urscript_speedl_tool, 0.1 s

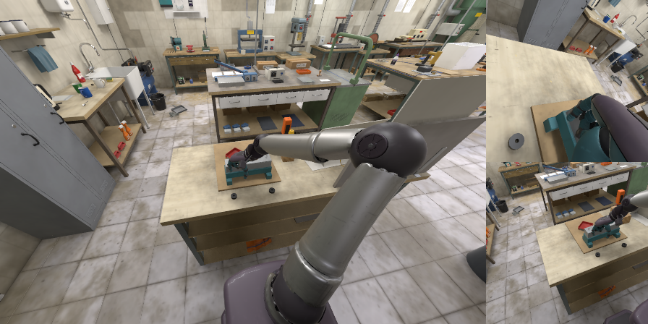R -24 566 515, 1 100 -1, -83 1 56, 45, tips 15 6 124, 15 88 126, 6 44 74, -10 40 66, -21 40 59. Base. Camera 708, 0 69 72, 100 0 0

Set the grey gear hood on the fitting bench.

speedl(in_tool([-0.179, 0.081, -0.068, -0.03, -0.04, 1.50]), a=5)
rq_move(136)
set_thumb([0.000, 0.000, 0.000])
set_index([0.000, 0.000, 0.000])
set_middle([0.000, 0.000, 0.000])
set_ring([0.000, 0.000, 0.000])
set_little([0.000, 0.000, 0.000])
set_base([0.000, 0.000, 0.00])
